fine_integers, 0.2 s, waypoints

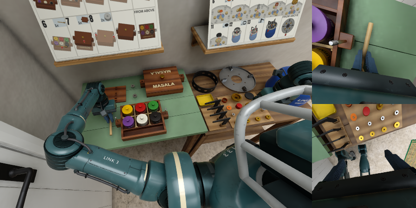R 320 -201 153, 0 0 -100, 0 -100 0, 110. L 382 511 18, -25 -4 -97, -13 99 -1, 11. Base. Camera 33 263 686, 54 -1 -84, -6 -100 -3
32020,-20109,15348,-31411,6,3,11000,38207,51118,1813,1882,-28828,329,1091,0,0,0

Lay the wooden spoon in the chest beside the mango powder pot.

32020,-20109,15348,-31412,6,3,11000,38208,51118,3213,1889,-28829,334,39,-5,0,0
